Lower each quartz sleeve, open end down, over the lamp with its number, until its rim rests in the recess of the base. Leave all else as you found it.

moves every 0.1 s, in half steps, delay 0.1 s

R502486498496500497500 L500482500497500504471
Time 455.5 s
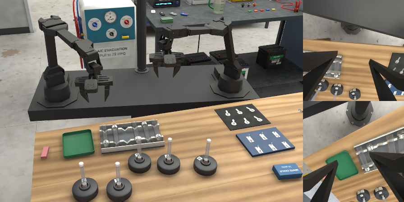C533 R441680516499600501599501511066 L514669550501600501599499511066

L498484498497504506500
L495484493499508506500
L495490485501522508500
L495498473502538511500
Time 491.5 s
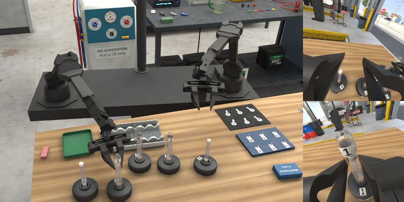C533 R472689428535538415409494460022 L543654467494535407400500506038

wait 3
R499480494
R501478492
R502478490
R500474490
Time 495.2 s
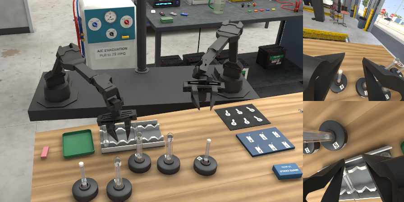C533 R473701483520598502403520489037 L543654467494535407400500506038

R548486594562460475500
R534482567540468479500
R523480541526480482500
R513480521
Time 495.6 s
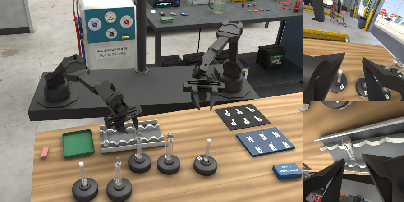C533 R479702496526591533408534479037 L543654467494535407400500506038

hold
hold
R502484498499498496500
hold
hold
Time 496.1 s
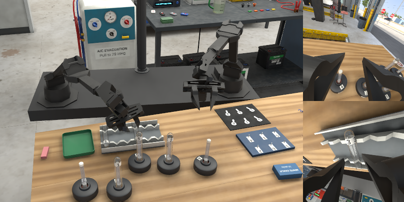C533 R480701498527589538410537477037 L543654467494535407400500506038

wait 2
R506476499495500495500
R510472502493500495500
R515486507
R520502514493500495500
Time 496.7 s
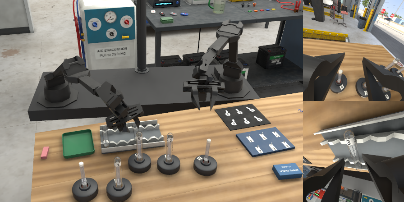C533 R480702498527589537410537478037 L543654467494535407400500506038

R523512518
R525510521
R523498516
R519482509
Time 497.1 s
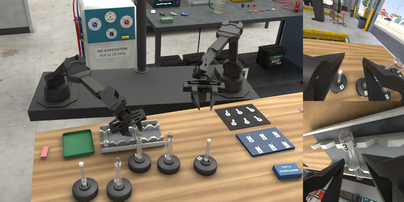C533 R482711501527589538410537478037 L543654467494535407400500506038

R514468503
R509462498493500493480
R507458495
hold
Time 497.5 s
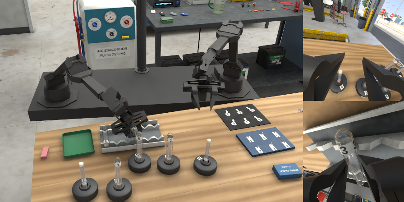C533 R484713502527589537410537478022 L543654467494535407400500506038

R507456495493500493491
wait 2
R505450497
R501442496
R495424493491502494500
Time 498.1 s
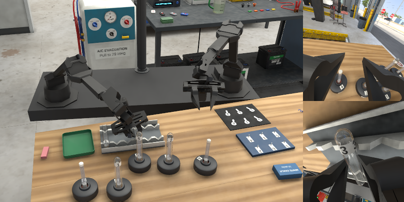C533 R484713503527589538410537478022 L543654467494535406400500506038

R489408484489504496500
R476396467480510500500
R463392445468518506500
R453386412451528511500
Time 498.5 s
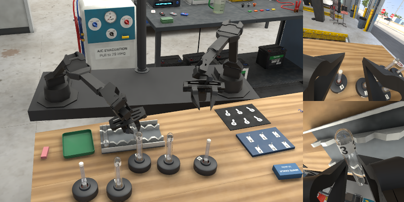C533 R481707501525591534408534479022 L543654467494535406400500506038

R444384386436536515500
R440382363424542517500
R437378352416544517500
R436372350412544516500
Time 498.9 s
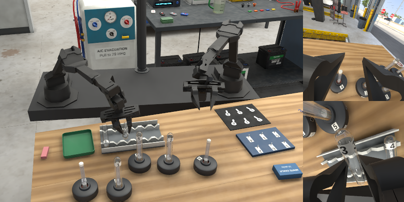C533 R472697485516599502402516490022 L543654467494535406400500506038

R436366352410542516500
R434356358410538514500
R433352364410534514500
R430364369412530516500
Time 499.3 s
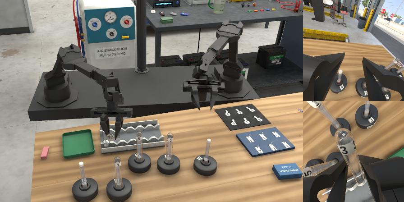C533 R461686462498590457400502509022 L543654467494535406400500506038

R428378371413528519500
R423382374415524519500
R421388378419518522500
R424398393427514521500
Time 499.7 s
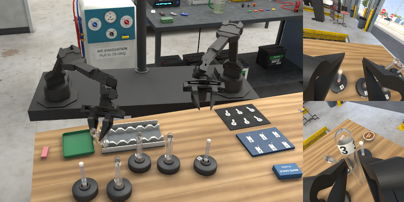C533 R451670442480562424403499524022 L543654467494535406400500506038

R435408411437508521500
R455426437454504516500
R473442460467502512500
hold
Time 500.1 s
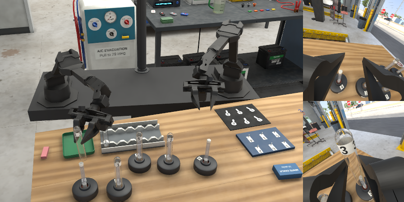C533 R441661428471535411405496530022 L543654467494535406400500506038

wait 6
R500470502
R499468504
R499462506492500497500
R501458508491498494500
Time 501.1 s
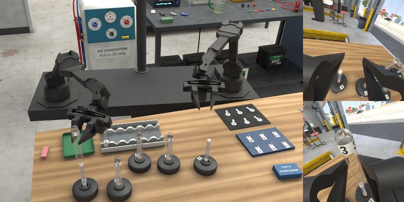C533 R440659427469530410405495530022 L543654467494535406400500506038

R500466510
R500468510
R500468510
R501476508
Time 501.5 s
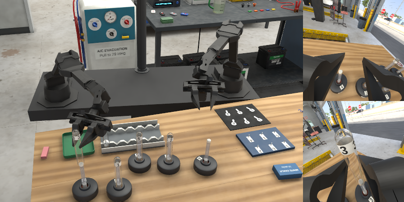C533 R440664427470531410405496530022 L543654467494535406400500506038

R503506505492500499500
R504532501496498501500
R504544499
R505552497
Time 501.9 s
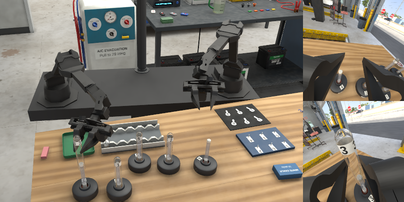C533 R440670427470530410405496531022 L543654467494535406400500506038

R502554498
R500548498
R500542498
R500536498
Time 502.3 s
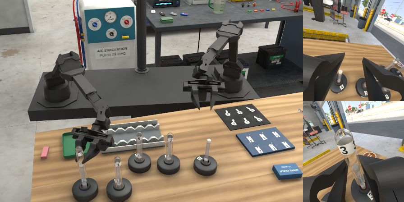C533 R440681427470530409405496530022 L543653467494535406400500506038

R500522498
R500510498
hold
hold
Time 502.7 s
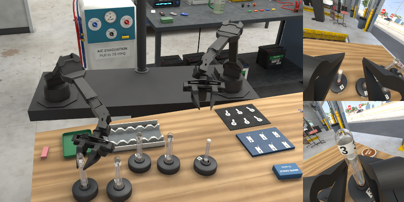C533 R440688427470530409405495530022 L543653467494535406400500506038

hold
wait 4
R500488498
R500490498
R498494498
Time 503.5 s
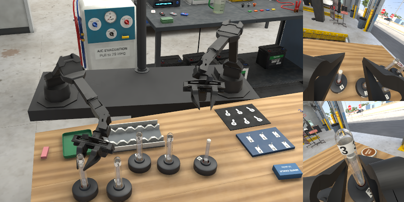C533 R440688427470530409405495530022 L543653467494535406400500506038

R498496500
R500500500
R502502500
R504498499
